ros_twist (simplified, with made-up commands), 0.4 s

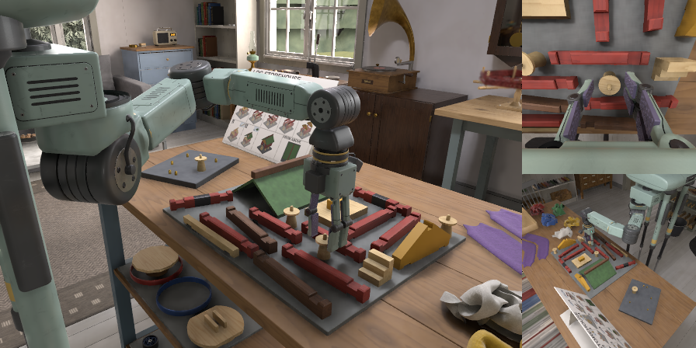R 588 -152 860, 0 0 -100, 2 -100 0, 50. Base. Camera 65 -613 1253, 58 73 -37, 78 -62 0

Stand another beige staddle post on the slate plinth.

twist: {linear: {x: 0.001, y: -0.001, z: -0.024}, angular: {x: 0.00, y: 0.00, z: 0.00}}
gripper: {position: 0.050}
cmd_vel: {linear: {x: 0.000, y: 0.000}, angular: {z: 0.000}}
